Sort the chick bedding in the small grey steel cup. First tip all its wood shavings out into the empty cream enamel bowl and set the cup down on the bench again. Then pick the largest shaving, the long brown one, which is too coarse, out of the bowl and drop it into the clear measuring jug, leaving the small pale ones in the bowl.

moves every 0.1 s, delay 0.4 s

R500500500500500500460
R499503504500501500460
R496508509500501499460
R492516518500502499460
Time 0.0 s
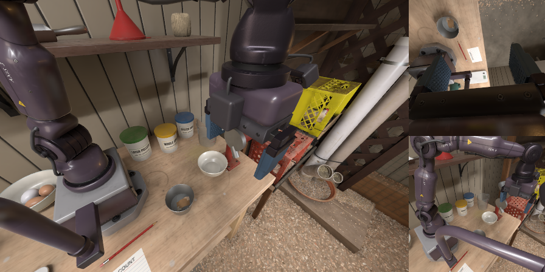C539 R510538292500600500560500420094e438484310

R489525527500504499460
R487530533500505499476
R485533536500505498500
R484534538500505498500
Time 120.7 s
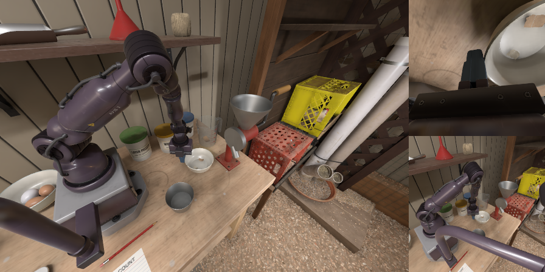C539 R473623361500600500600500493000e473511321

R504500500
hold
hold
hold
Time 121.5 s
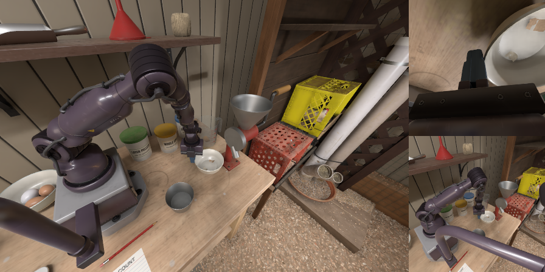C539 R484623360500600500600500493000e475515315

R485457501500500500540
R484459501500500500540e474473486
R486468501
R490479500
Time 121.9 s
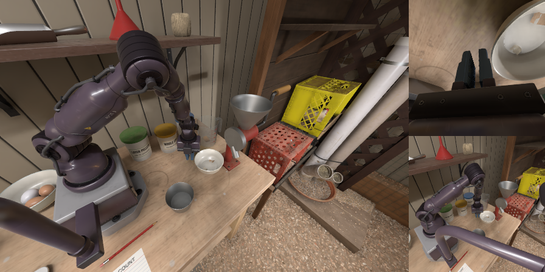C539 R480616360500600500600500493021e471509315

R495489500
hold
hold
hold
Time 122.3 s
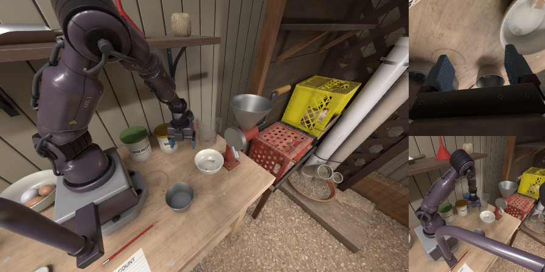C539 R474600361500600500600500493080e460497310

hold
hold
hold
hold
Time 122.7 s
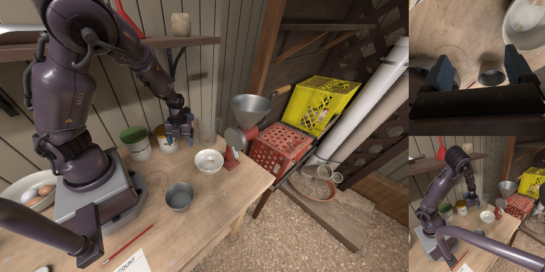C539 R473597361500600500600500493080e458496309

hold
hold
hold
hold
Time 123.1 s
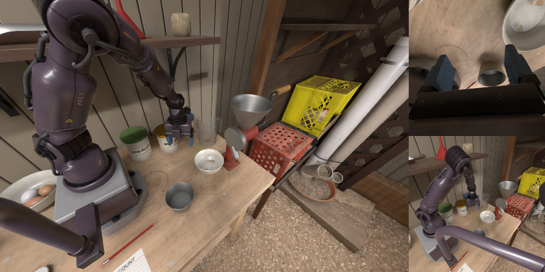C539 R473597361500600500600500493080e458496309

hold
hold
hold
hold
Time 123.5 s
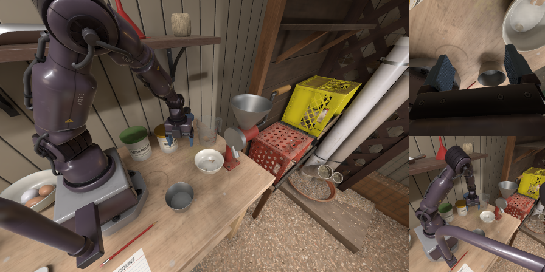C539 R473597361500600500600500493080e458496309

done
